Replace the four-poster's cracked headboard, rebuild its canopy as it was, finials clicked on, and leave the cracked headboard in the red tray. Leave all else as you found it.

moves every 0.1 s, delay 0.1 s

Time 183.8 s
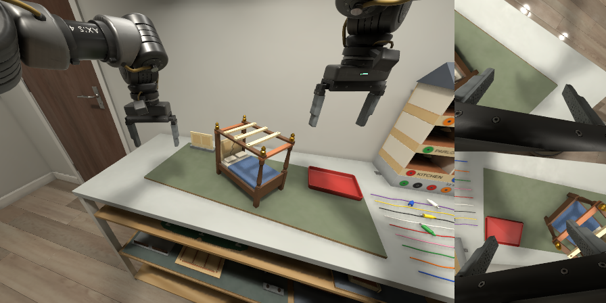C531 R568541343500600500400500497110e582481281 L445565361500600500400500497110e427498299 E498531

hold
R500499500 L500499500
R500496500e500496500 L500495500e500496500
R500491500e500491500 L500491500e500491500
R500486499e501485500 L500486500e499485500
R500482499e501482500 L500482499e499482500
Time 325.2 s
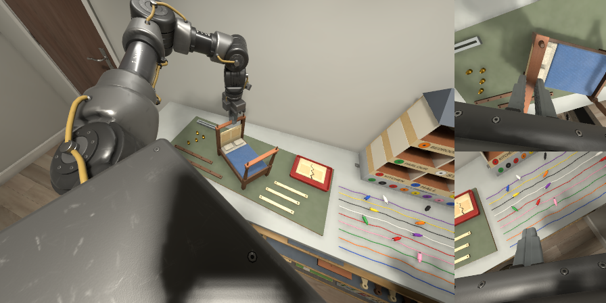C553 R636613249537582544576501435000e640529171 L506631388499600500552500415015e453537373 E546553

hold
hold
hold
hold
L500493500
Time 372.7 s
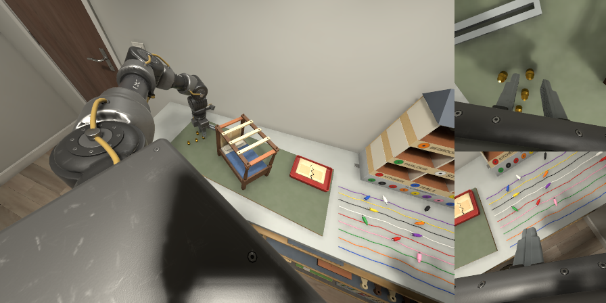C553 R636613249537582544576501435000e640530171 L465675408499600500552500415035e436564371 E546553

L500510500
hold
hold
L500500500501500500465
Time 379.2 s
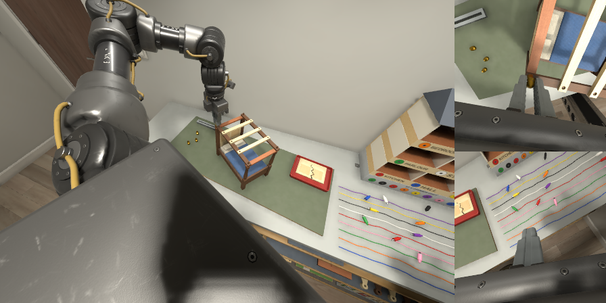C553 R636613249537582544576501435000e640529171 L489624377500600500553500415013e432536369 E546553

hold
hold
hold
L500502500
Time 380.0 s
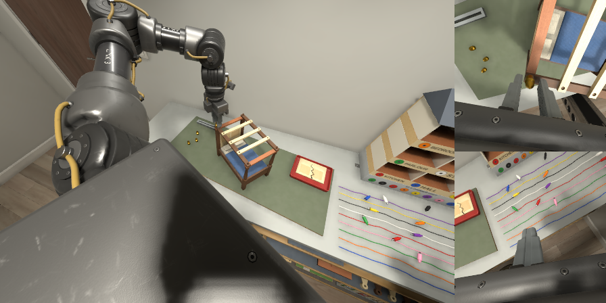C553 R636613249537582544576501435000e640529171 L489625377500600500553500415033e433536369 E546553

hold
hold
L500496500e501494499
L500491500
L500485499
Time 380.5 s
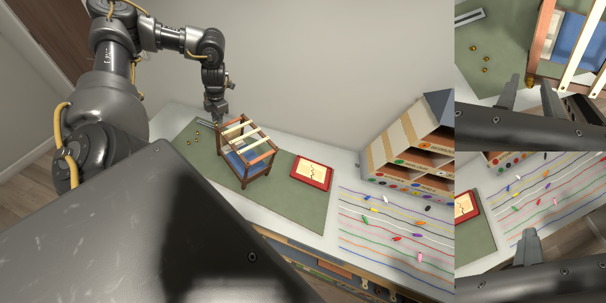C553 R636613249537582544576501435000e640529171 L489624377500600500553500415035e433536369 E546553

L497482500
L487482509
L475489518
L466508525
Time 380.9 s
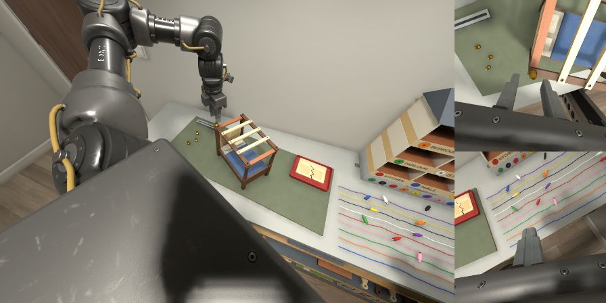C553 R636613249537582544576501435000e640529171 L486617379500600500553500415035e430533368 E546553

L463529526
L465546524
L470552522
L474555519
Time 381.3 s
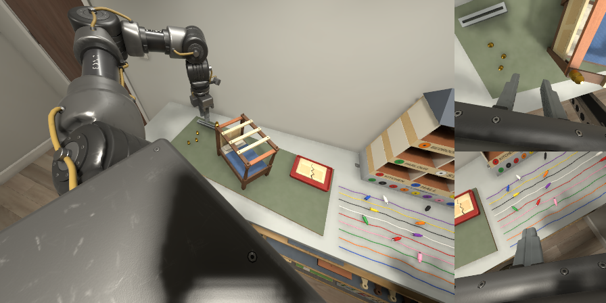C553 R636613249537582544576501435000e641529171 L473629389500600500553500415035e422540365 E546553

Re500499500 L475555518e496526500
L475555518e498529501
L475555518e501528501
L476555517
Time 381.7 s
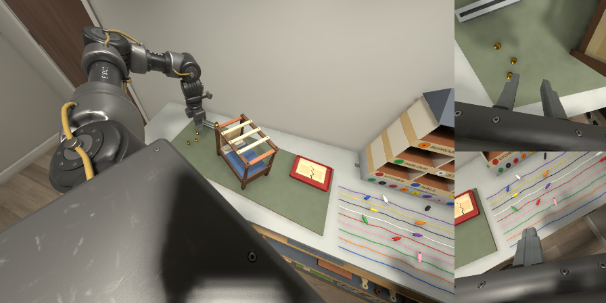C553 R636613249537582544576501435000e640529171 L463650396499600499553500415035e420550366 E546553

L479553516
L485542512
L492530507
L497515502
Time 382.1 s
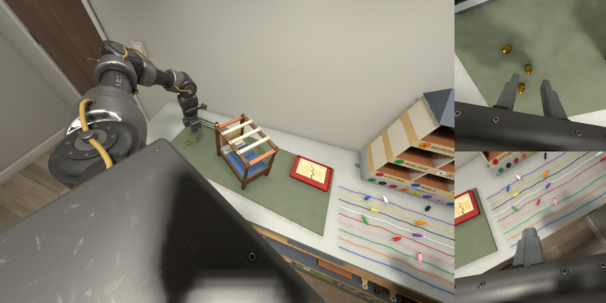C553 R636613249537582544576501435000e640529171 L456667401499600499553500415035e423558367 E546553

L499506500
hold
hold
hold
hold
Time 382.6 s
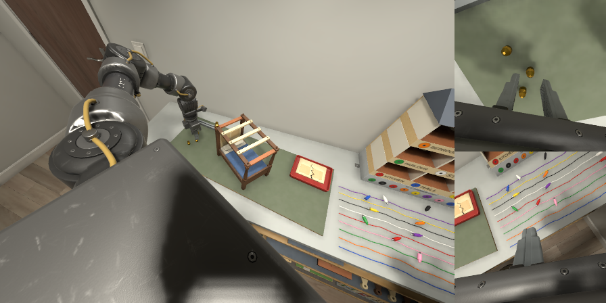C553 R636613249537582544576501435000e640529171 L455671401500600500553500415035e424560367 E546553

L501508501
L501515501
L500519500
L500517500
L500511500
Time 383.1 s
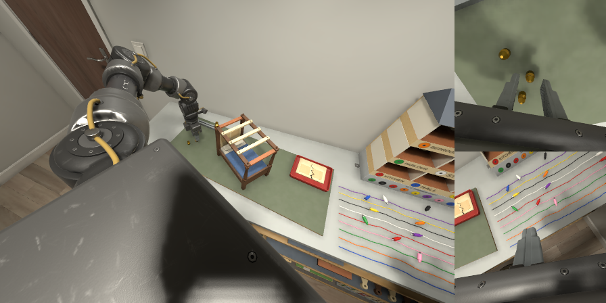C553 R636613249537582544576501435000e640529171 L455676402500600500553500415035e427563368 E546553

hold
L500500500
L500500499500500500465
hold
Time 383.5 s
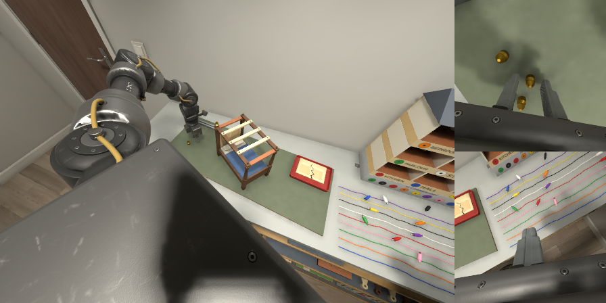C553 R636613249537582544576501435000e640529171 L455679402500600500553500415035e428564368 E546553

L500500500
hold
hold
hold
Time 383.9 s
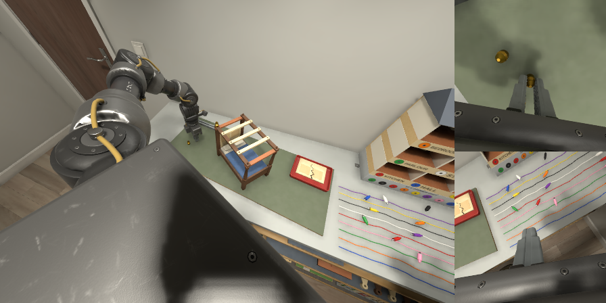C553 R636613249537582544576501435000e640529171 L455679402500600500553500415013e428564368 E546553

L500497500
L501493499
L503485496
L507477491
L515466482
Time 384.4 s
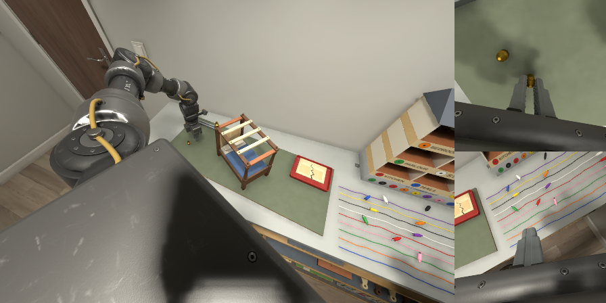C553 R636613249537582544576501435000e640529171 L455676401500600500553500415013e427563368 E546553

L523459474
L528454468
L529453467
Re500500501 L528454467e498482500
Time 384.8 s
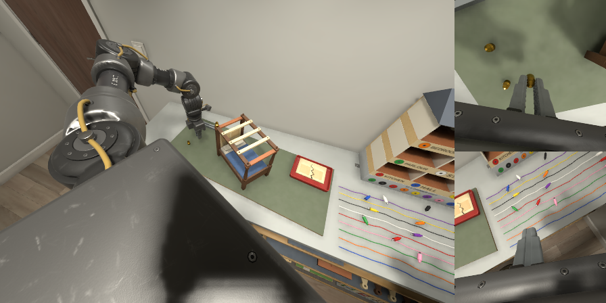C553 R636613249537582544576501435000e640529171 L463662393500600501553500415013e421557366 E546553

L528455467
L528455467
L528454467
L529454466
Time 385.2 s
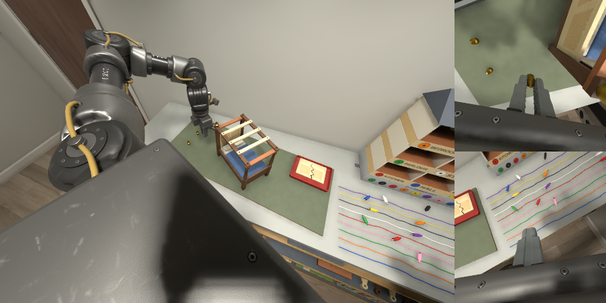C553 R636613249537582544576501435000e640529171 L474644380500600501553500415013e420550366 E546553

L530454466e524471506
L531456465e529461506
L531458464e535456504
L533463460e541458503
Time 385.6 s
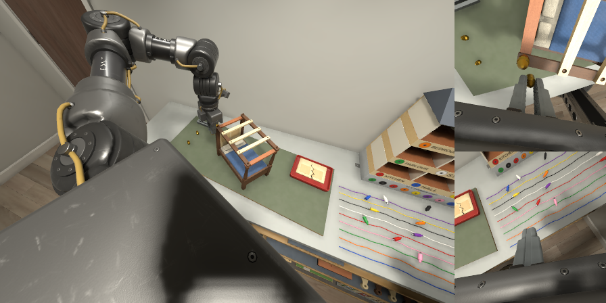C553 R636613249537582544576501435000e640529171 L485626368500600501553501415013e428540368 E546553

L536470457e546463503
L538479454e553470502
L540486453e559476500
L541493452e566481497
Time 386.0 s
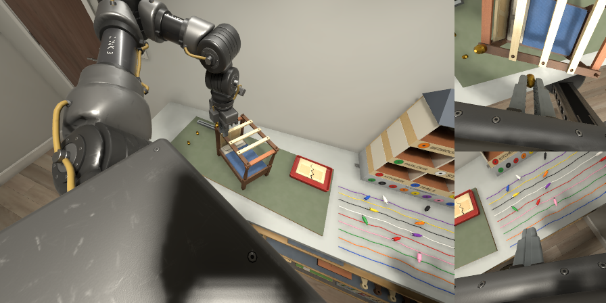C553 R636613249537582544576501435000e640529171 L497615354500600501553501415013e444526369 E546553

L541497453e568486494
L535500459499501500500e560489492
L528501467
L518502479
